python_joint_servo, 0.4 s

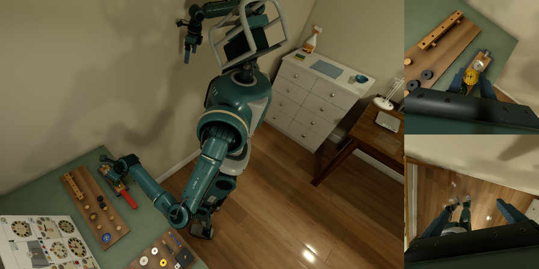R joints -3 133 28 122 133 -81 42, 328 -267 1274, 8 -2 -100, 0 -100 2, 110. L joints 9 48 -23 107 -149 59 28, 500 318 913, 61 -5 -79, -7 -100 1, 34. Torso joints 508. Base. Camera 31 741 1810, 11 -67 -73, -95 -28 11
right.servo_j([-0.044, 2.315, 0.481, 2.134, 2.327, -1.417, 0.735])
right.gripper.move(0.110)
left.servo_j([0.153, 0.836, -0.397, 1.865, -2.600, 1.027, 0.493])
left.gripper.move(0.034)
torso.move(0.508)
base.move(0.000, 0.000, 0.000)

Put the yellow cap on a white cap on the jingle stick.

left.servo_j([0.149, 0.832, -0.400, 1.858, -2.606, 1.019, 0.492])
left.gripper.move(0.031)
